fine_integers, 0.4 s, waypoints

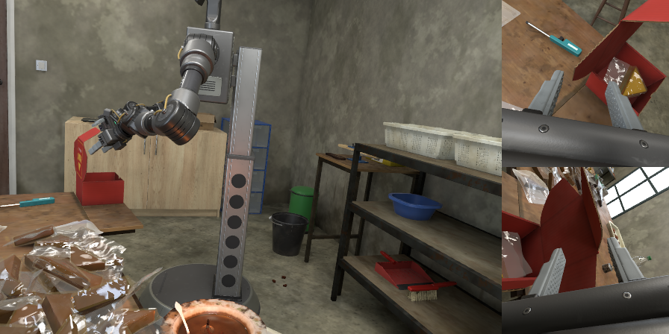R 506 -32 277, 20 95 -24, 41 14 90, 55. L 415 234 247, 71 -34 -62, -43 -90 0, 55. Base. Camera -56 1688 522, -7 -98 -19, -99 5 10
50567,-3221,27731,-6929,-22860,-18720,5513,41533,23383,24668,26037,-5878,12600,5509,0,0,0

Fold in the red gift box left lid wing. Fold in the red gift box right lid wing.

54123,-4517,25881,-12009,-20746,-15079,5513,42208,23093,24083,26035,-5876,12595,5509,-18,0,-3
